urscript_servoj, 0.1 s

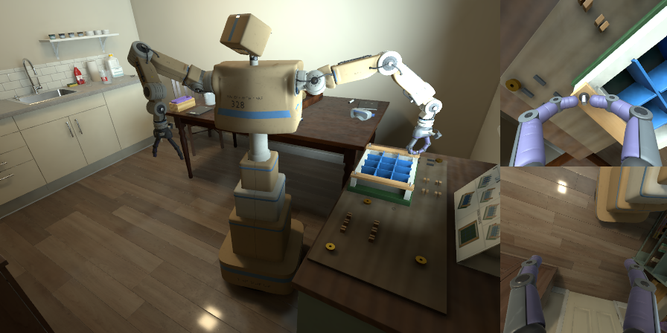R joints -39 136 19 129 -46 9 67, 295 -367 148, 0 0 -100, 0 100 0, 126, tips 0 -74 146, 0 74 147. L joints 24 112 -109 68 -8 42 -157, -35 764 95, 0 0 -100, 57 -82 0, 15, tips 0 16 130, 0 -15 131. Torso joints 521. Base. Camera 1263 374 713, -82 -28 -49, -29 96 -6
servoj([-0.6732, 2.3746, 0.3282, 2.2550, -0.8043, 0.1607, 1.1642]) # right
rq_move(0) # right
set_thumb([0.000, -0.074, 0.146]) # right
set_index([0.000, 0.074, 0.147]) # right
servoj([0.4188, 1.9553, -1.9013, 1.1782, -0.1311, 0.7398, -2.7462]) # left
rq_move(225) # left
set_thumb([0.000, 0.016, 0.130]) # left
set_index([0.000, -0.015, 0.131]) # left
set_torso([0.521])
set_base([0.000, 0.000, 0.0000])

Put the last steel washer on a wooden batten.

servoj([0.4113, 1.9634, -1.8924, 1.1827, -0.1334, 0.7437, -2.7476]) # left
rq_move(226) # left
set_thumb([0.000, 0.017, 0.130]) # left
set_base([0.000, 0.000, 0.0001])
